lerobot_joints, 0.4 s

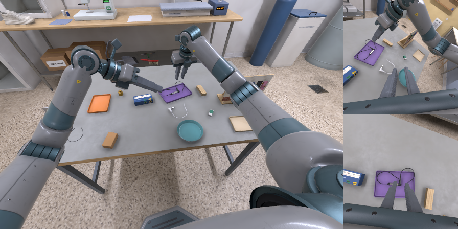R joints 64 28 -40 79 -132 100 25, 793 -277 926, 33 3 -94, 8 -100 -1, 26. L joints 57 13 -39 106 -104 85 24, 586 -100 1032, 5 -78 -63, -75 -45 49, 23. Torso joints 666. Camera 131 -24 1389, 63 -20 -75, -29 -96 0
{"right_j1.pos": 63.8, "right_j2.pos": 28.1, "right_j3.pos": -40.2, "right_j4.pos": 78.9, "right_j5.pos": -132.2, "right_j6.pos": 100.1, "right_j7.pos": 24.7, "right_grip.pos": 20, "left_j1.pos": 56.6, "left_j2.pos": 13.2, "left_j3.pos": -38.5, "left_j4.pos": 106.5, "left_j5.pos": -103.6, "left_j6.pos": 85.4, "left_j7.pos": 24.4, "left_grip.pos": 18, "t1.pos": 666.4}

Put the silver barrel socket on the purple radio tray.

{"right_j1.pos": 65.5, "right_j2.pos": 28.6, "right_j3.pos": -39.9, "right_j4.pos": 80.3, "right_j5.pos": -130.9, "right_j6.pos": 102.9, "right_j7.pos": 25.6, "right_grip.pos": 20, "left_j1.pos": 56.6, "left_j2.pos": 13.2, "left_j3.pos": -38.5, "left_j4.pos": 106.5, "left_j5.pos": -103.6, "left_j6.pos": 85.4, "left_j7.pos": 24.5, "left_grip.pos": 18, "t1.pos": 666.4}
